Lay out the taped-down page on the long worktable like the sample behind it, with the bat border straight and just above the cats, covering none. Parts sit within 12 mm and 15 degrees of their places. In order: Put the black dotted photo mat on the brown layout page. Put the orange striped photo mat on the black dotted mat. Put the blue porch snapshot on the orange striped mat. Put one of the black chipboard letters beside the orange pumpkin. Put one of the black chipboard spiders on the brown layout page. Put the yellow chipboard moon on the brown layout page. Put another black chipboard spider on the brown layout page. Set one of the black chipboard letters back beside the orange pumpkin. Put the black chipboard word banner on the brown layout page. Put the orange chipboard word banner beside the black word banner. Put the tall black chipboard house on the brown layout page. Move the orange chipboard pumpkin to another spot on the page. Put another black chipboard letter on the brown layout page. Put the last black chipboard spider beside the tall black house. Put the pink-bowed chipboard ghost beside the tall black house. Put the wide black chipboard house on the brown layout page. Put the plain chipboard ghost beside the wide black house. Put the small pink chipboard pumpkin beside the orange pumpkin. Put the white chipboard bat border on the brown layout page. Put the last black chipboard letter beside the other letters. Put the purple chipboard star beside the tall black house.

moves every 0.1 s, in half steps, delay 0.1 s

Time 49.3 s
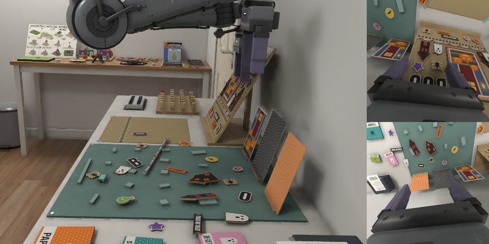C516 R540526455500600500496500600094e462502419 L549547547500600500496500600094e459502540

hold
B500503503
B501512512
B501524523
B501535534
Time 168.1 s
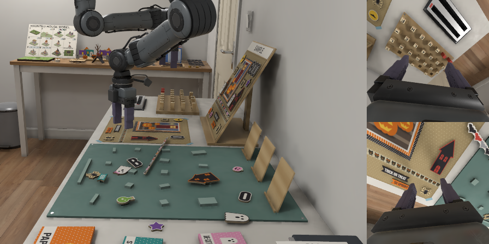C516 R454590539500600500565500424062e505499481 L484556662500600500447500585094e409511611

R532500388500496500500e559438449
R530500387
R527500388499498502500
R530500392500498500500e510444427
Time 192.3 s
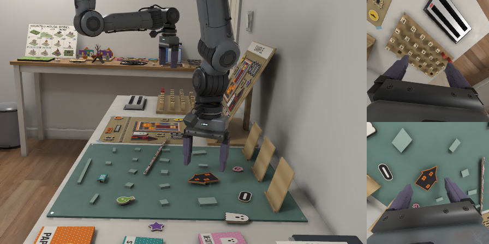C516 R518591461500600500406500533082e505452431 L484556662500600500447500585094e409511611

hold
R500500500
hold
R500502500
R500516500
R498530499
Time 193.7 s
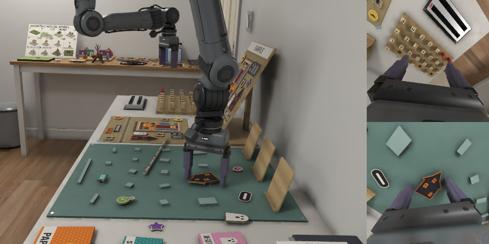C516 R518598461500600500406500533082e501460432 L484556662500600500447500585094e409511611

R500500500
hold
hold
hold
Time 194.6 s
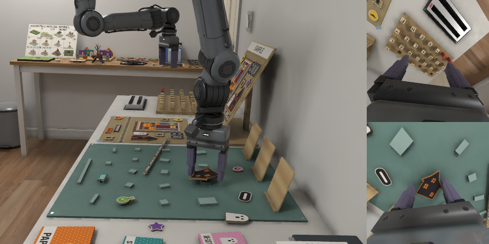C516 R518595461500600500406500533066e503457432 L484556662500600500447500585094e409511611

R500476500
hold
hold
hold
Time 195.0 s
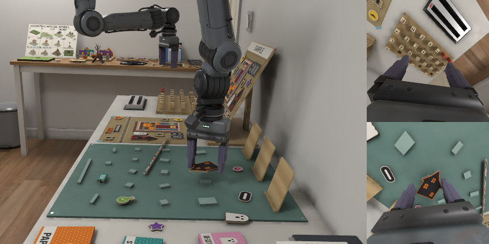C516 R518591461500600500406500533066e505452431 L484556662500600500447500585094e409511611

R495498513500494500494
R489498530500484500500
R479500559500468500500
R469500583500456500500
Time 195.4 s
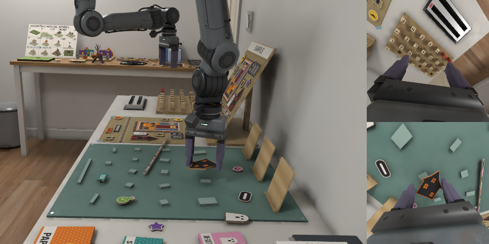C516 R517590465500600500403500524066e505453431 L484556662500600500447500585094e409511611

R462500602498448499500
R459500609500442500500
R458500611500440500500
R458500611500440500500
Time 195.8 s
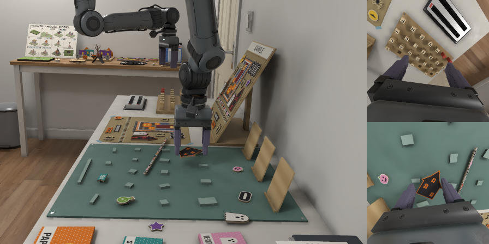C516 R508590488500600500402500483066e502463434 L484556662500600500447500585094e409511611

R458500611500440500500
R460500610500440500500
R459500612500440500500
R459500612500442500500
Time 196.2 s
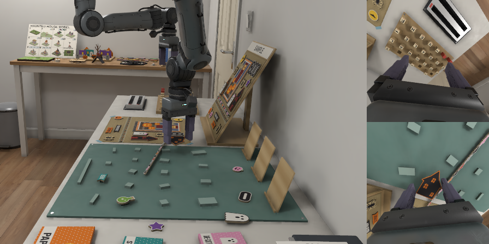C516 R499590513500600500420500440066e500478443 L484556662500600500447500585094e409511611

R458500611500442500500
R459500609500440500500
R458500611500440500500
R458500611499442502500
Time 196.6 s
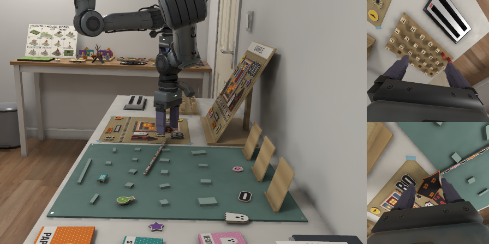C516 R489590538500600500456500410066e500493460 L484556662500600500447500585094e409511611

R458500611499442502500
R458500611500440500500
R459500609500440500500
R460500610502440501500
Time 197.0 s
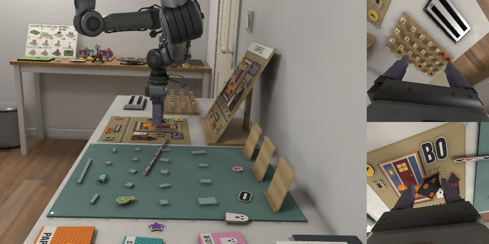C516 R480591563500600500501500400066e499503484 L484556662500600500447500585094e409511611

R459502612502442501500
R459506609500442500500
R459512603500444500500
R466520590500452500500
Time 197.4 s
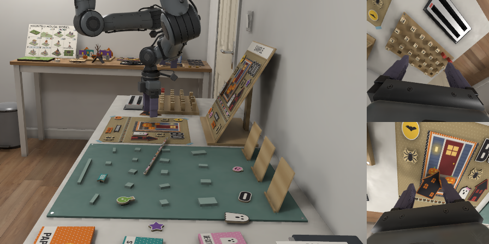C516 R471592587500600500545500411066e498505512 L484556662500600500447500585094e409511611

R477524564500466500500
R485526539502480501500
R495524515502490501500
R499518502
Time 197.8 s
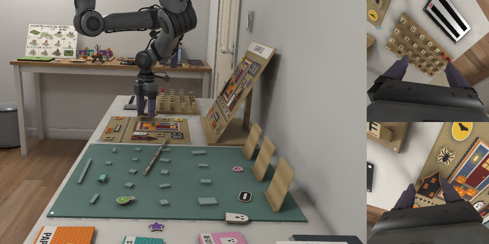C516 R466597600500600500565500424066e495502532 L484556662500600500447500585094e409511611

R500512500
R500508500500500500510
R500504500500500500506
hold
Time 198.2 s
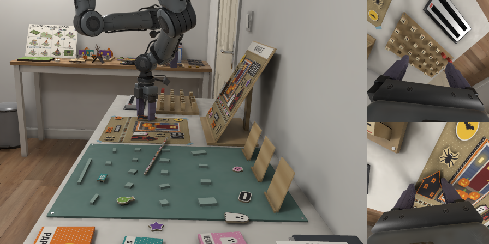C516 R466600600500600500565500424066e495501533 L484556662500600500447500585094e409511611

hold
hold
hold
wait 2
R500490500
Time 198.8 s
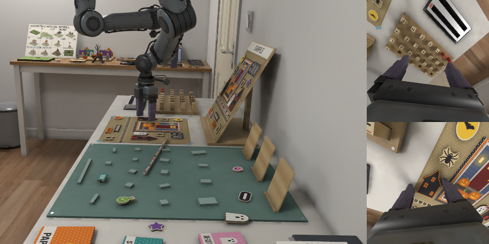C516 R466600600500600500565500424072e495501533 L484556662500600500447500585094e409511611

R501482498500502500475
R505474487
R511470470500504500500
R523470440500508500500
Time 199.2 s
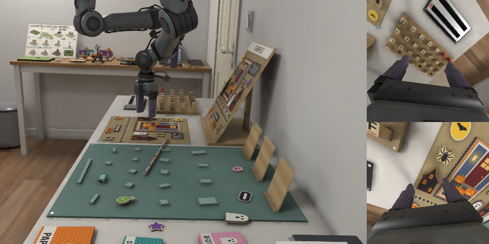C516 R467595598500600501564500423072e496502530 L484556662500600500447500585094e409511611

R530476414500512500500
R537486395497514501500
R541494388497516501500
R542500385500516500500
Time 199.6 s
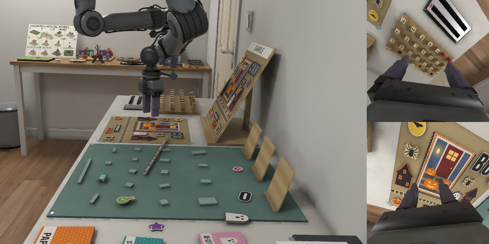C516 R474590579500600500557500418047e503503512 L484556662500600500447500585094e409511611

R541502384500516500500
R540502386500516500500
R541500388500516500500
R541500387500516500500
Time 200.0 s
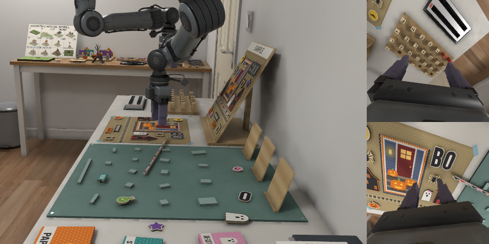C516 R483590553500600501546500411047e511498487 L484556662500600500447500585094e409511611

R541502387500516500500
R541500387500514500500
R541500388500514500500
R540500386500516500500
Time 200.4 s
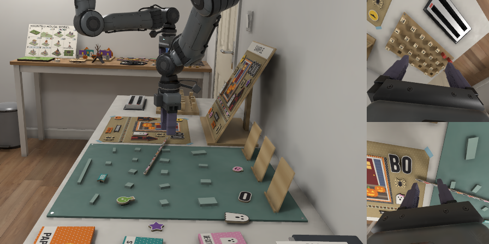C516 R493590524500600500534500406047e517481460 L484556662500600500447500585094e409511611

R541500387500516500500
R541500388500516500500
R541502388500516500500
R541502387500516500500
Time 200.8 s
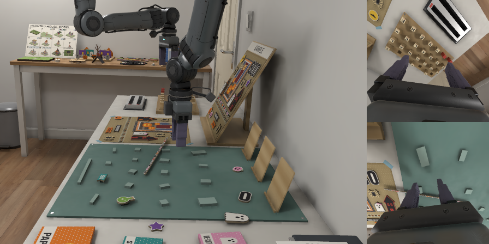C516 R503591499500600500521500402047e517466445 L484556662500600500447500585094e409511611

R541500387500516500500
R541500387500516500500
R541500387500514500500
R541500387500514500500
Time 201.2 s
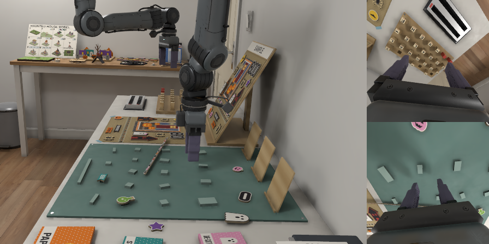C516 R512591473500600500510500400047e516453438 L484556662500600500447500585094e409511611

R541500388500516500500
R539500387500516500500
R541500388500516500500
R541500387500516500500
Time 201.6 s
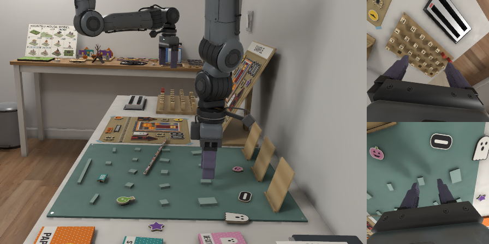C516 R521591448500600500497500400047e515446435 L484556662500600500447500585094e409511611

R541500388500516500500
R537500395498514499500
R533502407498512499500
R524508434500510500500
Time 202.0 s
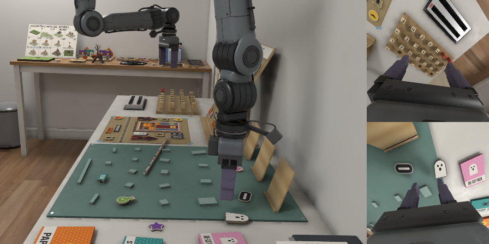C516 R529591427500600500487500401047e514446434 L484556662500600500447500585094e409511611

R515512461500506500500
R506510483
hold
hold
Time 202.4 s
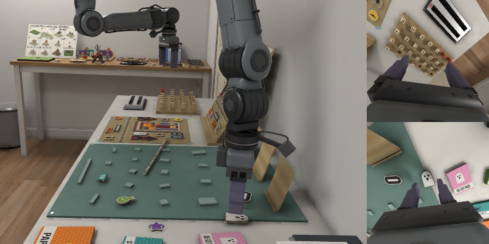C516 R532593419500600500484500401047e513450435 L484556662500600500447500585094e409511611

hold
R500516500
R500530500
R499532502
R500526500
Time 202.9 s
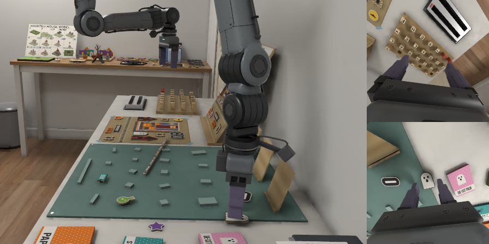C516 R532596419500600500484500401047e513454436 L484556662500600500447500585094e409511611

R500516500
R500508500
hold
hold
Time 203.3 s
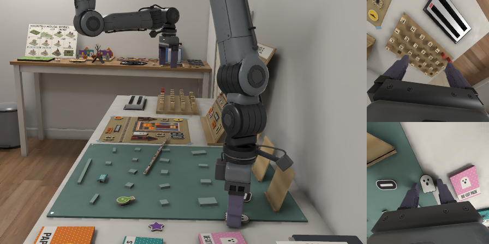C516 R531600419500600500484500401047e512458437 L484556662500600500447500585094e409511611

R500500500500500500483
hold
hold
hold
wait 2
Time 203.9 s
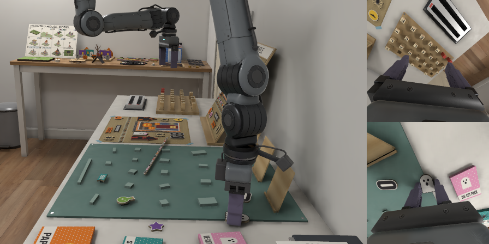C516 R532600420500600500484500401034e512458437 L484556662500600500447500585094e409511611

hold
R500500500500500500495
R500494500
R500484500
R500472500
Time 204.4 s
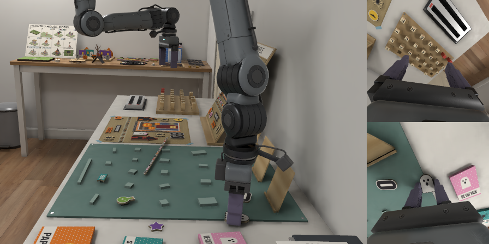C516 R531599420500600500484500401034e512456437 L484556662500600500447500585094e409511611

R500464500
R500470500
R500486500
hold
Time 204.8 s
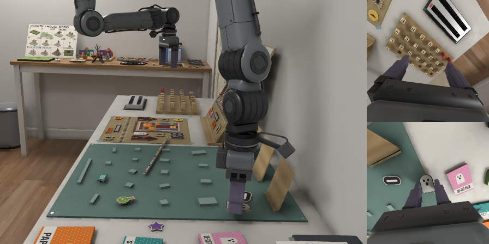C516 R532593419500600500484500401034e513451435 L484556662500600500447500585094e409511611

hold
hold
R495494513
R488490532
